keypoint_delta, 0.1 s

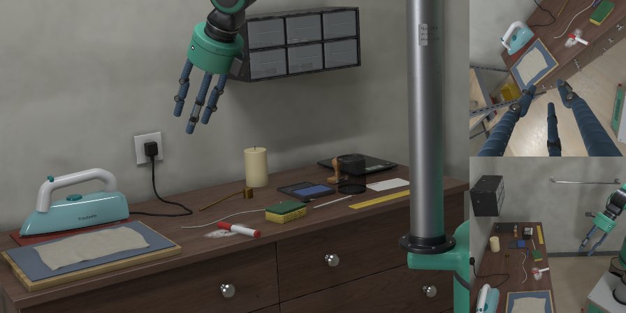R -109 285 1580, -36 86 36, 83 12 55, 52. Camera 631, -2 23 97, 100 7 0

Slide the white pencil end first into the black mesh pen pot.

R520519536529503531508499493
